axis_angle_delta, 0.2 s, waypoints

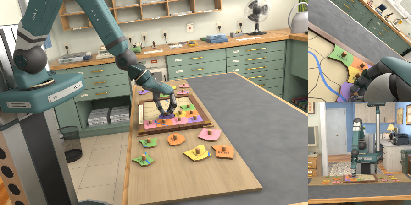R 544 82 40, 0 3 -100, 100 9 0, 5, tips 16 36 124, 24 55 125, 7 56 125. Camera 814 -698 377, -35 87 -34, 94 33 -12

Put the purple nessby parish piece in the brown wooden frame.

position: 0.4 -0.2 0.0; rotation: -0.04 -0.05 -1.00 0.2; gripper: 0.0; thumb: 0.0 0.3 -0.1; index: 0.0 -0.1 0.0; middle: 0.0 -0.2 -0.1
